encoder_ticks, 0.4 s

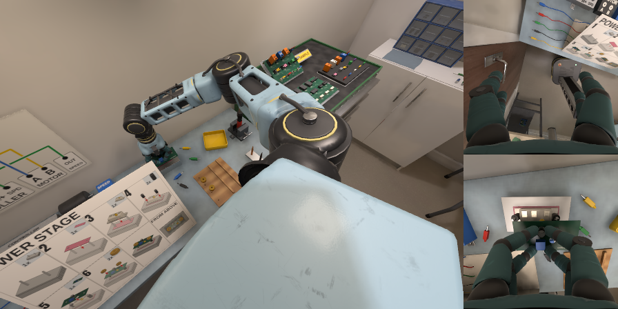R joints 77 45 -101 84 78 -67 157, 529 -251 910, 8 -3 -100, -40 -92 0, 6, tips 19 -10 131, 19 13 131, -19 13 131, -19 -14 131. L joints 158 70 -137 96 -68 107 -69, 412 410 1269, 0 0 -100, 0 -100 0, 112, tips 19 66 131, 19 -66 131, -19 -66 131, -19 66 131. Torso joints 806. Base. Head -60 56. Camera 89 -61 1494, 28 -49 -83, -86 -50 0
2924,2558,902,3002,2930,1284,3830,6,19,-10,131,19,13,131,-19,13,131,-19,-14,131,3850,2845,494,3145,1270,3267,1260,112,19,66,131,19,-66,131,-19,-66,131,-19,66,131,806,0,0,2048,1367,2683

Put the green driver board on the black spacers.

2916,2487,926,2877,2965,1276,3772,0,19,-1,127,19,-3,123,-19,-4,124,-19,3,124,3850,2846,494,3146,1270,3267,1260,112,19,66,131,19,-66,131,-19,-66,131,-19,66,131,806,0,0,2048,1367,2683
